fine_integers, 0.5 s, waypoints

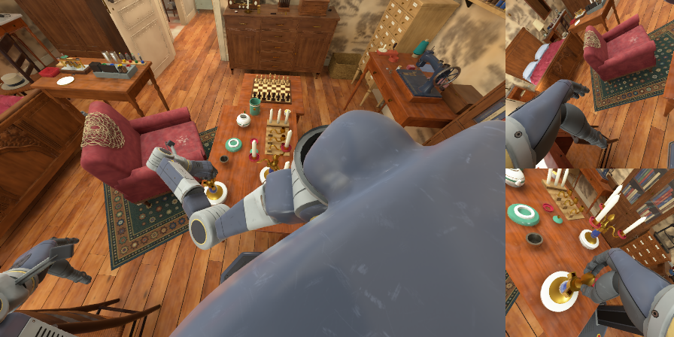R 499 -174 206, 0 -1 -100, -41 -91 0, 20, tips 16 29 124, 24 65 126, 6 63 125, -10 43 56, -22 41 51. L 420 240 385, 0 0 -100, -100 0 0, 96, tips 15 12 123, 21 -106 124, 4 -106 125, -13 -107 122, -28 -104 102. Base. Head -45 57. Camera 83 -49 872, 38 -38 -84, -71 -71 0
49935,-17380,20598,30664,-6593,84,1962,1586,2930,12414,2381,6453,12573,560,6331,12517,-1011,4293,5582,-2183,4131,5075,42048,23997,38549,22196,-22200,-7,9600,1507,1203,12307,2108,-10567,12423,399,-10620,12530,-1252,-10690,12154,-2813,-10437,10222,0,0,0,-7846,10008

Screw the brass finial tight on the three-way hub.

49938,-17181,20546,31441,-452,51,2575,1596,2566,12431,2397,6812,12589,558,6750,12540,-1042,4235,5607,-2142,4132,5074,42057,24068,38531,22201,-22204,1,9600,1507,1203,12307,2108,-10567,12423,399,-10620,12530,-1252,-10690,12154,-2812,-10437,10222,0,-1,-1,-7843,10007
